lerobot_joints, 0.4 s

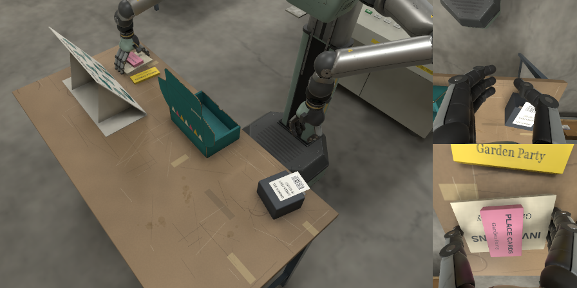R joints 74 28 -131 16 -56 39 90, 622 -531 11, 0 -1 -100, 100 9 0, 126, tips 0 -82 141, 23 82 142, 0 81 142, -23 81 142. L joints 105 64 -123 121 -70 -4 54, 417 334 131, 0 0 -100, 0 100 0, 31, tips 0 25 145, 23 -24 146, 0 -24 146, -23 -24 146. Torso joints 795. Base. Camera 1143 722 1053, -39 -47 -79, -78 63 1
{"right_j1.pos": 74.5, "right_j2.pos": 28.4, "right_j3.pos": -130.9, "right_j4.pos": 16.0, "right_j5.pos": -56.3, "right_j6.pos": 38.9, "right_j7.pos": 90.2, "right_grip.pos": 100, "right_thumb_x.pos": 0.0, "right_thumb_y.pos": -82.3, "right_thumb_z.pos": 140.6, "right_index_x.pos": 23.0, "right_index_y.pos": 81.9, "right_index_z.pos": 141.8, "right_middle_x.pos": 0.0, "right_middle_y.pos": 81.3, "right_middle_z.pos": 141.8, "right_ring_x.pos": -23.0, "right_ring_y.pos": 81.4, "right_ring_z.pos": 142.0, "left_j1.pos": 105.1, "left_j2.pos": 63.9, "left_j3.pos": -122.6, "left_j4.pos": 120.9, "left_j5.pos": -70.4, "left_j6.pos": -3.9, "left_j7.pos": 54.3, "left_grip.pos": 25, "left_thumb_x.pos": 0.0, "left_thumb_y.pos": 25.2, "left_thumb_z.pos": 145.1, "left_index_x.pos": 23.0, "left_index_y.pos": -24.3, "left_index_z.pos": 146.4, "left_middle_x.pos": 0.0, "left_middle_y.pos": -23.8, "left_middle_z.pos": 146.4, "left_ring_x.pos": -23.0, "left_ring_y.pos": -24.3, "left_ring_z.pos": 146.4, "t1.pos": 795.3, "forward.pos": 0.0, "left.pos": 0.0, "turn_left.pos": 0.0}

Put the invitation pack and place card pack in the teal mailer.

{"right_j1.pos": 75.6, "right_j2.pos": 29.0, "right_j3.pos": -128.1, "right_j4.pos": 16.9, "right_j5.pos": -59.7, "right_j6.pos": 36.5, "right_j7.pos": 87.3, "right_grip.pos": 100, "right_thumb_x.pos": 0.0, "right_thumb_y.pos": -66.6, "right_thumb_z.pos": 147.0, "right_index_x.pos": 23.0, "right_index_y.pos": 73.1, "right_index_z.pos": 145.7, "right_middle_x.pos": 0.0, "right_middle_y.pos": 71.6, "right_middle_z.pos": 145.9, "right_ring_x.pos": -23.0, "right_ring_y.pos": 71.7, "right_ring_z.pos": 146.0, "left_j1.pos": 105.1, "left_j2.pos": 64.0, "left_j3.pos": -122.6, "left_j4.pos": 121.0, "left_j5.pos": -70.5, "left_j6.pos": -4.0, "left_j7.pos": 54.3, "left_grip.pos": 25, "left_thumb_x.pos": 0.0, "left_thumb_y.pos": 25.2, "left_thumb_z.pos": 145.0, "left_index_x.pos": 23.0, "left_index_y.pos": -24.5, "left_index_z.pos": 146.4, "left_middle_x.pos": 0.0, "left_middle_y.pos": -24.7, "left_middle_z.pos": 147.1, "left_ring_x.pos": -23.0, "left_ring_y.pos": -23.9, "left_ring_z.pos": 146.3, "t1.pos": 795.4, "forward.pos": -0.2, "left.pos": 0.0, "turn_left.pos": 0.0}
